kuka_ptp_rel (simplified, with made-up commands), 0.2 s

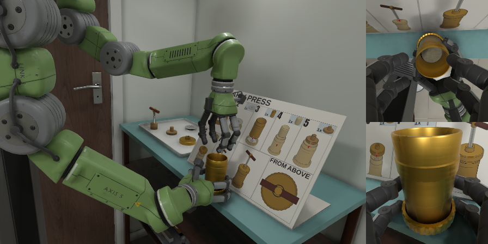R joints 3 -10 -3 71 -90 58 130, 463 -35 30, 70 69 -18, 71 -71 0, 52, tips 18 -32 146, 18 36 146, -18 43 146, -18 -39 146. L joints -30 -6 56 53 133 130 -87, 464 -24 145, 0 0 -100, 35 -94 0, 47, tips 19 32 146, 18 -31 146, -18 -32 147, -18 32 146. Torso joints 841. Base. Camera 219 -666 411, 21 93 -29, 98 -20 5

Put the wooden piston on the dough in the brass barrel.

R: GRIP(36.9)
L: PTP_REL {A1 4.27, A2 -6.29, A3 5.91, A4 2.59, A5 -2.40, A6 4.14, A7 -6.47}
L: GRIP(47.5)
